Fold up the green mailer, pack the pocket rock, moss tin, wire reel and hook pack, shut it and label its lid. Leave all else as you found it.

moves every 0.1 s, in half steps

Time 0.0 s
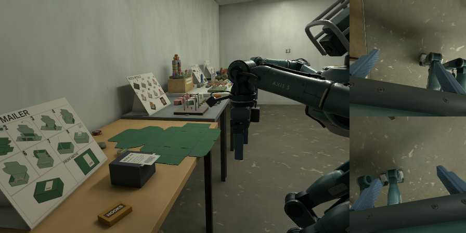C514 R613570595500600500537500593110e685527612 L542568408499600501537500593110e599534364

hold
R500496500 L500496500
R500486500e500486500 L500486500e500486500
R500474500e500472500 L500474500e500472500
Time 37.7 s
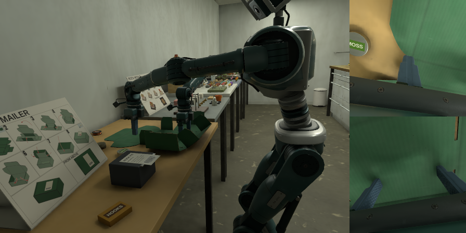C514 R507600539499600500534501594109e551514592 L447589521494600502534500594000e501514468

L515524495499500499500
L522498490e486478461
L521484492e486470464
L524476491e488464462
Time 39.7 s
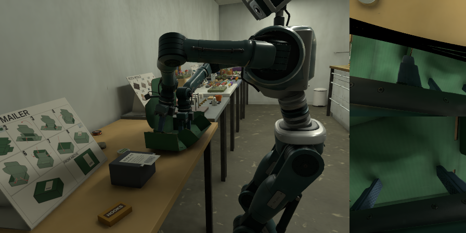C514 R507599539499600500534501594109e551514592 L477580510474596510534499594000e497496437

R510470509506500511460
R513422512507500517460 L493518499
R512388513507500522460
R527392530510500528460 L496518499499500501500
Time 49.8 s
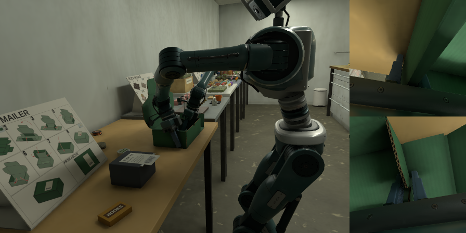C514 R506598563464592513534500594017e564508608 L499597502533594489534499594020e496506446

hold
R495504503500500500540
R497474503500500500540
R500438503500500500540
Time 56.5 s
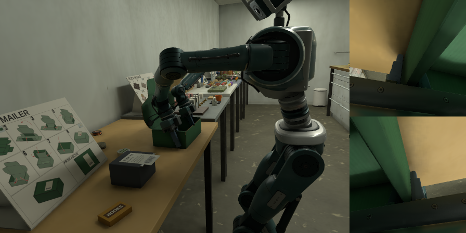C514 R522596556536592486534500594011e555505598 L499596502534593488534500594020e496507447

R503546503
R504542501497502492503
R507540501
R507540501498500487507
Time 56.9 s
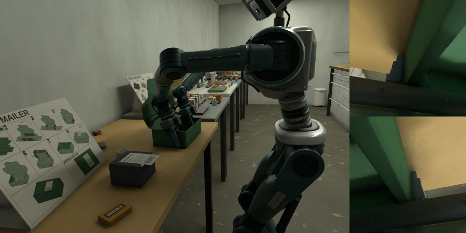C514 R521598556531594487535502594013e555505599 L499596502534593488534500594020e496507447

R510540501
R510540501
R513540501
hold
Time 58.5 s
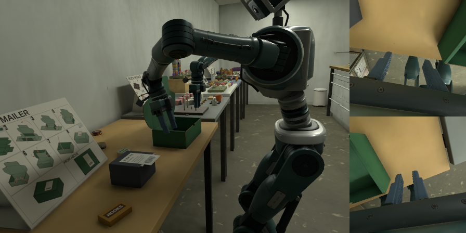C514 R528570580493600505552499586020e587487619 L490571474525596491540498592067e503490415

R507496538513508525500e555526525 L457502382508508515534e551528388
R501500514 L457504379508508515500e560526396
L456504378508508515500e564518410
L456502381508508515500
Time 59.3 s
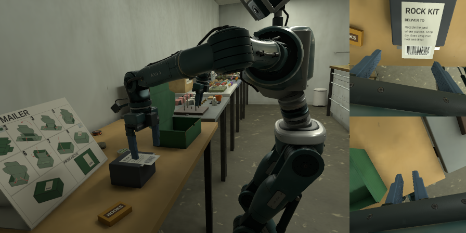C514 R529570585483598511555500584020e594490622 L471571423502600502551497586101e529501378

R500500500 L455512382507508517500
L455522385507508517500
L459542392508508518500
L464558399509508516500
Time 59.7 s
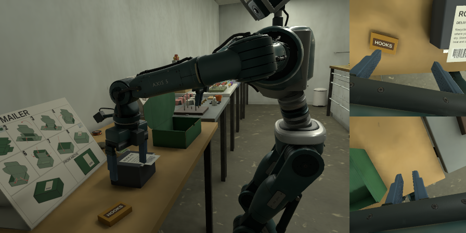C514 R529570585483598511555500584020e594490622 L462576398490599508556499583101e538505373

L471560418506506514500
L477548442504504511500
L487526472
hold
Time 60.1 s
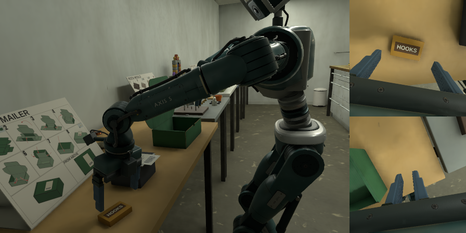C514 R529570585483598511555500584020e594490622 L457586385483598512559500581101e537506374

hold
L500500500
hold
hold
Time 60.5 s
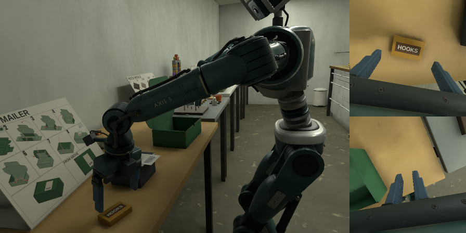C514 R529570585483598511555500584020e594490622 L457586385483598512559500581101e537506374

hold
R501500499 L501500501
L504502501
R503498500
hold
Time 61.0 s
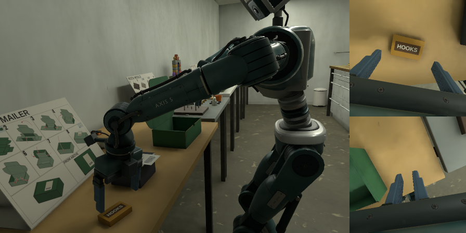C514 R529569585483598511555500584020e594490622 L457586385483598512559500581101e537506374

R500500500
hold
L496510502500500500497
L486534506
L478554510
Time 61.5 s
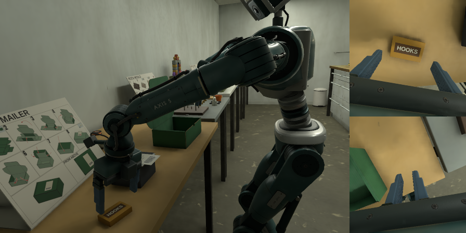C514 R529569585483598511555500584020e594490622 L456589385483598512559500581098e535506375

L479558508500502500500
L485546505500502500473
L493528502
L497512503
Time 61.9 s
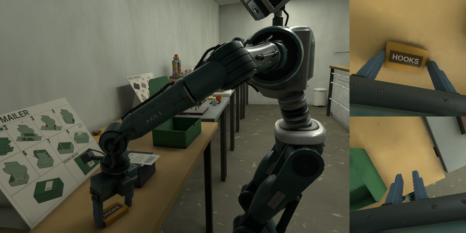C514 R529569585483598511555500584020e594490622 L453598387483598512560500580080e528508380

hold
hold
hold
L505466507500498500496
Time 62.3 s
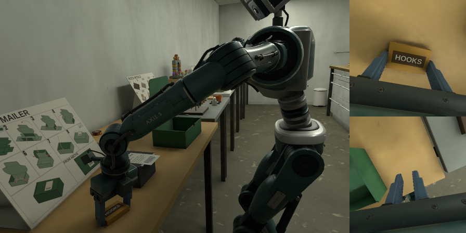C514 R529570585483598511555500584020e594490622 L453599387483598512560500580074e527508380

L510430522
L516416557501496501500
L523424592500496500500
L524428609500494500500
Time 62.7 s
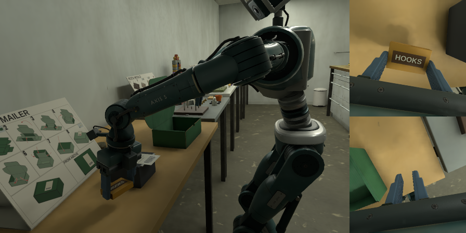C514 R529569585483598511555500584020e594490622 L456584398482598512558500582074e535505375

L525428613501494499500
L527432615501494499500
L527436617500494500500
L527454620500492500500e465480525
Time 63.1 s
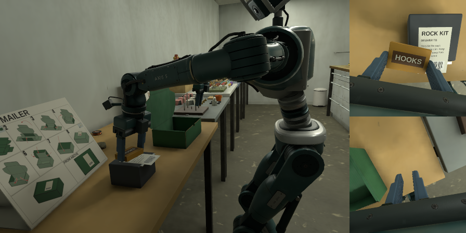C514 R529569585483598511555500584020e594490622 L462569422482598511554501584074e534504376

L527472626501492499500e452474533
L528492629501492499500
L529506630500494500500
L529512630500494500500
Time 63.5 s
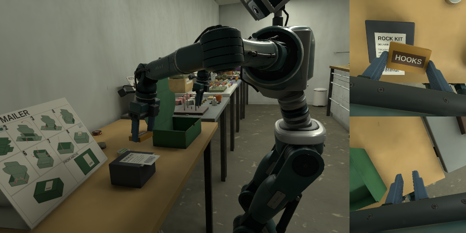C514 R529570585483598511555500584020e594490622 L467566449482598510549501587074e522499385

L529512630500494500500e428482578
L529512630501492499500e430484588
L529512630501492501500e435486597
L528512629501492501500e441490606
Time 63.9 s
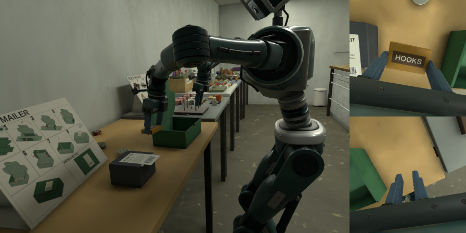C514 R529570585483598511555500584020e594490622 L474569477481598509545500589074e507496403

L528510629500494500500e448494617
L528510629500494500500e457500617
L528512632501494501500e467506628
L528512632501494501500e478510627
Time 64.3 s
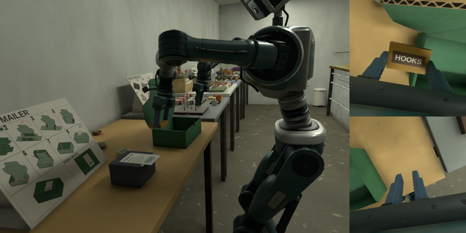C514 R529570585483598511555500584020e594490622 L480571505481598508540501592074e498495429

L527516626501494501500e489512624
L521546596
L512578562501498499500
L506596527501498499500
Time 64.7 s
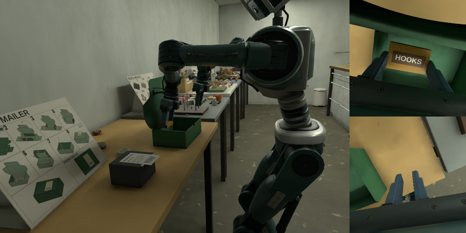C514 R529570585483598511555500584020e594490622 L485581526481598507537500593074e497502451

L500592506e503550524
L497572497
L499548499
L500524497
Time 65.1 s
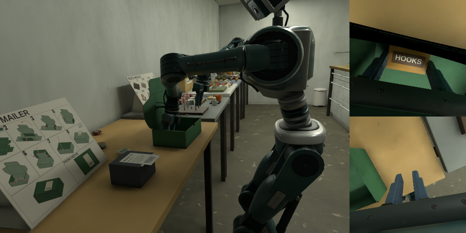C514 R529570585483598511555500584020e594490622 L485596527481598507537500593074e497511454

L500510497501500501512
L500504500
hold
L500500500
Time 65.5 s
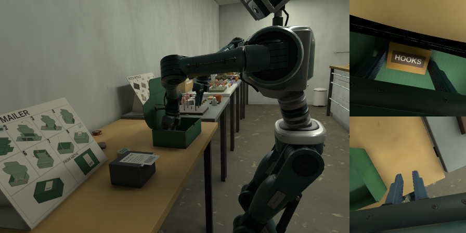C514 R529569585483598511555500584020e594490622 L485598527481598508537500593086e497511454

hold
hold
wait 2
L500464500
L499426499
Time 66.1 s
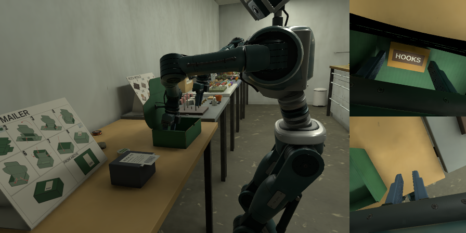C514 R529570585483598511555500584020e594490622 L485593527480598508537499593086e497510454

Re500500500 L497394495e496436478
L496388480499500499496e498432469
L482410444e499446435
L472446405e503466401
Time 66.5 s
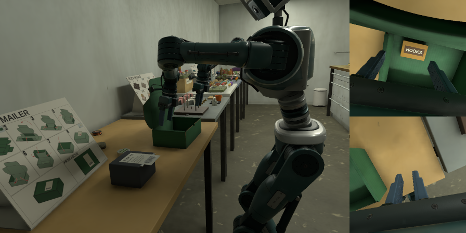C514 R529570585483598511555500584020e594490622 L482573519481598508537500593086e496498445

L463464382e510474383
L463470376
L461474378
L456480381
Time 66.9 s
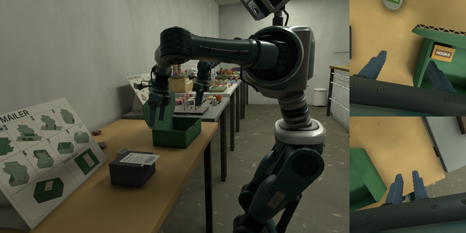C514 R529569585483598511555500584020e594490622 L474567493481598508537499593082e500494420

L437496396
L417514416500502500500e517510456
L402538445
L393554472
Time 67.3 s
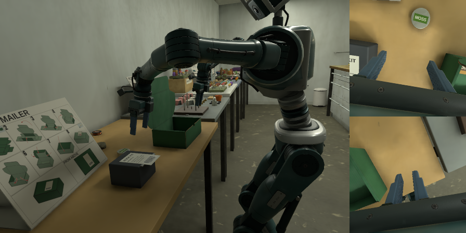C514 R529569585483598511555500584020e594490622 L456571477481598509538499593082e504497409

L405568514
L424568553499500501500
L453558571
L477540562
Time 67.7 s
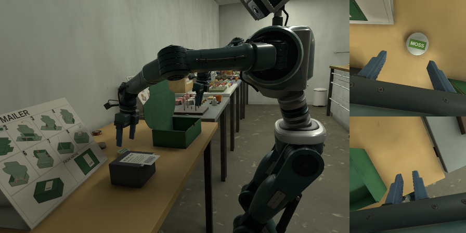C514 R529570585483598511555500584020e594490622 L442584487481598508538500593082e498505425

L492520539
L498508517
hold
hold
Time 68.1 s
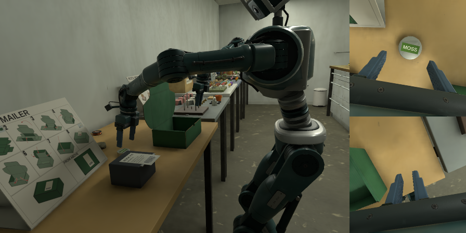C514 R529569585483598511555500584020e594490622 L442586490481598508538500593082e497508430

L491526508e497508521
L480550514500502500500
L480560514
L485552508500500500467
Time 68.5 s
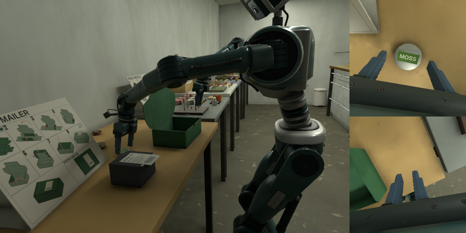C514 R529570585483598511555500584020e594490622 L438595492481598508538500592082e497512436

L492532503
L497514503
hold
hold
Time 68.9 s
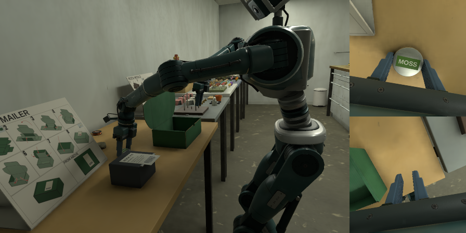C514 R529570585483598511555500584020e594490622 L438599493481598508538500592055e497516439

hold
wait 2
L499500499500500500493
L500500500500500500504
L500500500
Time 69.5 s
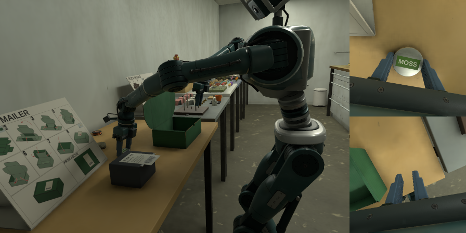C514 R529570585483598511555500584020e594490622 L438599493481598508538500592055e497515439

hold
L503482497
L507448493
L511418472
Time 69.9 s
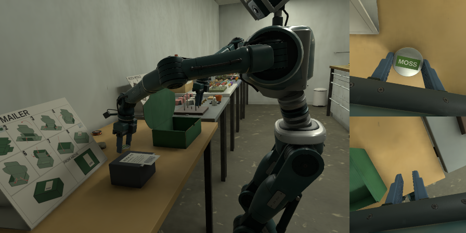C514 R529570585483598511555500584020e594490622 L439591491481598508538500592055e497513436

L519404445e507438420
L536404433e520434405
L553404440e527442406
L576414468e528448426
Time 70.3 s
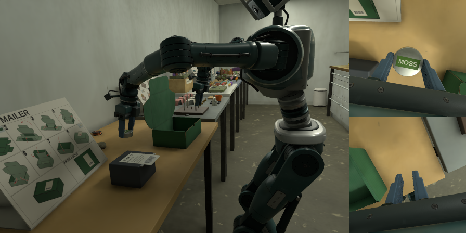C514 R529569584483598511555500584020e594490622 L447571479480598508538500592055e500500418

L595432504
L610448530499498499500
L615458545
L610476557
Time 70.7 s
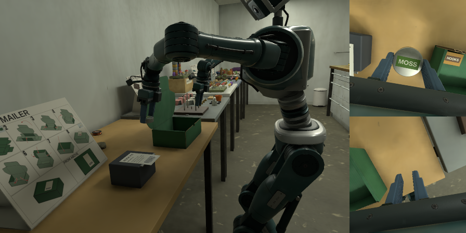C514 R529569585483598511555500584020e594490622 L469560486480598508537500593055e503493411

L601502573e484484548
L592526587e476490572
L581540593
L577548595
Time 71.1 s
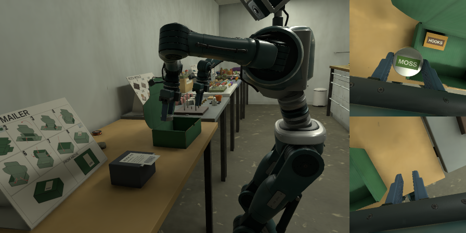C514 R529569585483598511555500584020e594490622 L488566504481598507537500593055e499491425

L572550593
L560564577
L540588549e493544568
L518600522e497550546
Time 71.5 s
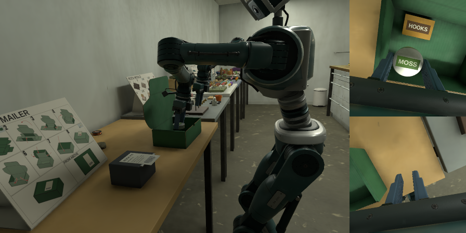C514 R529569585483598511555500584020e594490622 L499582518481598507537500593055e496499444

L505596507
L500580500
L499552499
L500532500
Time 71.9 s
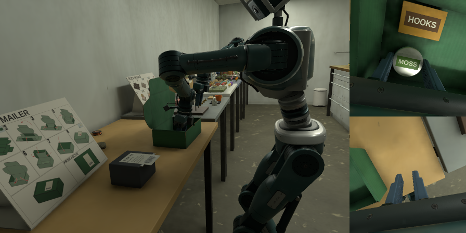C514 R529569585483598511555500584020e594490622 L499596518481598508537500593055e496508448

L500516500
L500508500500498500511
hold
L499502499500500500500
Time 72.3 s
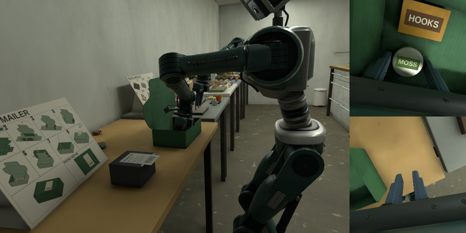C514 R529570585483598511555500584020e594490622 L499598518481598508537500593066e496510448

hold
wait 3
L500498500
hold
hold
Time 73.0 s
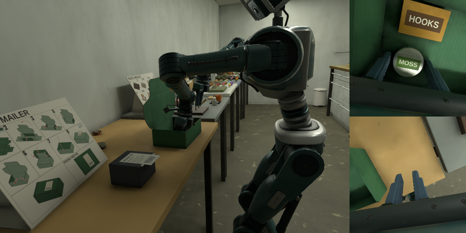C514 R529570585483598511555500584020e594490622 L499598518481598508537500593066e496510448

hold
L500464500
Re500498500 L500424497e498450487
L498392493e500430479
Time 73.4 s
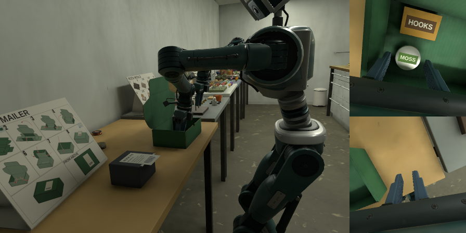C514 R529570585483598511555500584020e594490622 L499587518481598508537500593066e496505447

L493390481500498500512
L478414443500494500500
L462448405499490499500
L453468384499488499500e521480380
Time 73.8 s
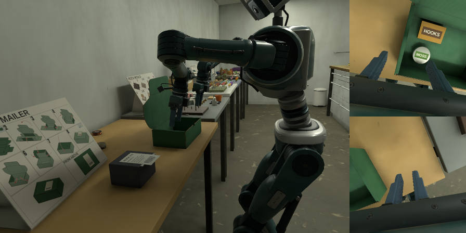C514 R529570585483598511555500584020e594490622 L493571504480598507532500595078e497494432

L453474378500488500500e532484379
L455476382500488500500
L455476382499488499500
L453476381499486499500
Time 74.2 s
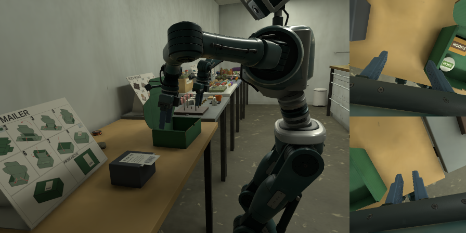C514 R529570585483598511555500584020e594490622 L483566478480598505524500597078e506493407

L453476381500486500500
L453476384500488500500e563508417
L453476384499488501500e561510431
L453476384497488500500e559516440
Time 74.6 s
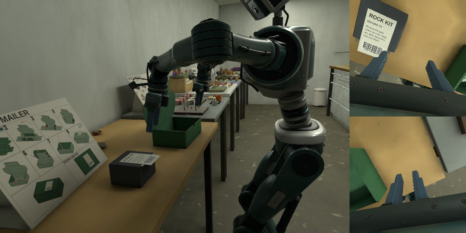C514 R529570585483598511555500584020e594490622 L473561453479598504515500599078e519495388

L453478384499488499500e556516448
L452476382500488500500
L452476382499488501500
L452476382499488501500
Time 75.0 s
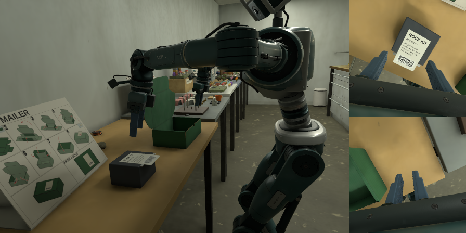C514 R529569585483598511555500584020e594491622 L463555428479598502506500600078e530499378

L454476389500488500500
L460480406500490500500
L472486429497492500500
L483492461
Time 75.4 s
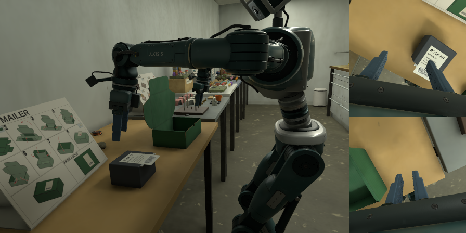C514 R529569585483598511555500584020e594491622 L456552409479598500499500600078e534501375

hold
hold
hold
hold
hold
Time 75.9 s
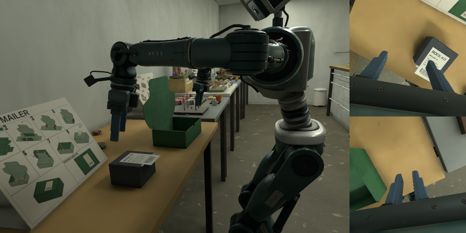C514 R529570585483598511555500584020e594491622 L456552409479598500499500600078e534501375

B499501496
B499503488
B498506479
B498508471
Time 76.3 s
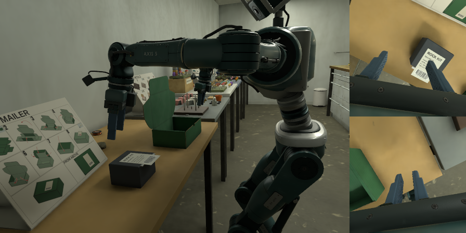C514 R533570586483598512558500581020e598491621 L452552414479598500504500600078e530501376

B497510463
B496512455
B495515448
B495517441
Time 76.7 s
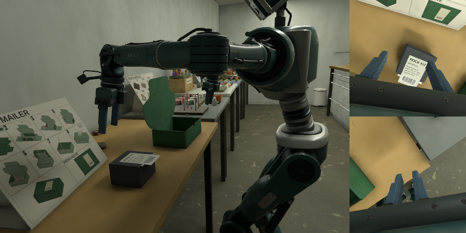C514 R546570589485598514569500573020e614491616 L443551430480598503517500599078e516501382

B495518436
B495519430
B494520426
B494521422
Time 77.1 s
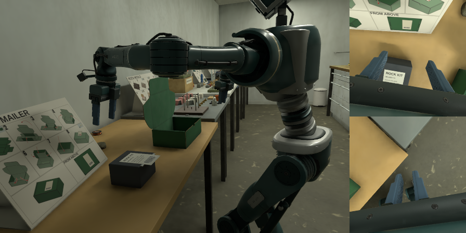C514 R567570591488598517582500557020e638491604 L432552457481598507537500593078e495501394

B494523417
B494523418
B493524415
B493524415
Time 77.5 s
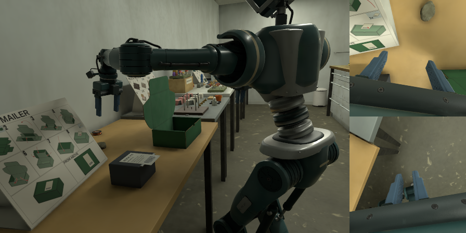C514 R591570588493598519594500535020e663491582 L428552490483598512559500581078e473501414

B494524415
B494523417
B494522419
B494521422
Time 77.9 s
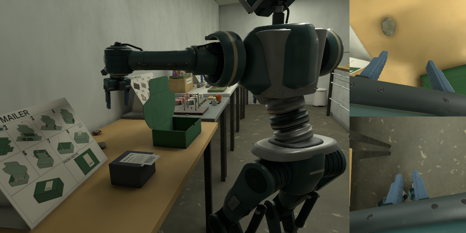C514 R613570578497598521599500511020e682491556 L431552524487598516577500564078e457501438

B494521425
B495519431
B495518436
B495516441
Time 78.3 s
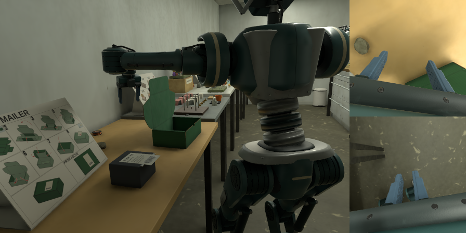C514 R630570567502598521600500491020e693491530 L440552550490598518588500547078e448501462

B495514448
B496512456
B497510464
B498508472
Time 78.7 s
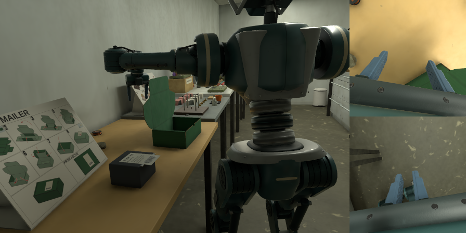C514 R638569558504598520598500479020e697491512 L448552564492598519593500536078e445501478

B498506479
B499503488
hold
hold
